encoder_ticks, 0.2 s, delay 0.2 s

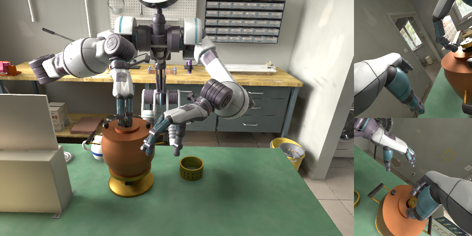R joints 97 39 -65 110 51 -88 57, 749 -79 1109, 0 0 -100, 100 9 0, 45, tips 22 25 153, 30 90 154, 6 91 154. L joints 74 28 -35 86 69 -51 -19, 900 54 1078, 33 -37 -87, -58 64 -50, 116, tips 21 10 153, 30 -127 155, 6 -126 155. Torso joints 485. Base. Camera 1518 78 1482, -90 2 -43, 1 100 2
3149,2491,1306,3299,2630,1042,2700,45,22,25,153,30,90,154,6,91,154,2885,2365,1649,3028,2832,1463,1837,116,21,10,153,30,-127,155,6,-126,155,485,0,0,2048

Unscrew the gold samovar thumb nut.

3149,2491,1306,3299,2630,1042,2700,35,22,30,153,30,87,154,6,86,154,2885,2365,1650,3029,2832,1464,1838,116,21,10,153,30,-126,155,6,-126,155,485,0,0,2048
